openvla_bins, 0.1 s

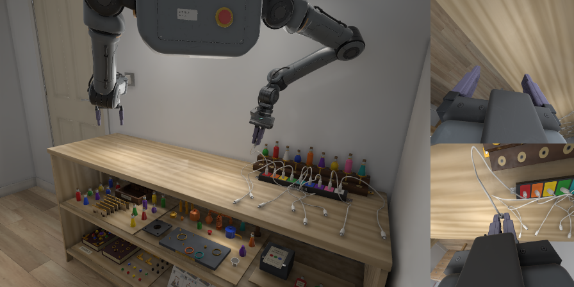R 184 -9 1159, -21 94 27, 85 31 -41, 10. L -519 -104 1285, -3 96 28, 98 -3 21, 94. Base. Camera 479, 3 -96 -28

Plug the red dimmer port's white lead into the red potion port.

141 125 136 139 125 120 1 128 128 128 128 128 128 255 128 128 128
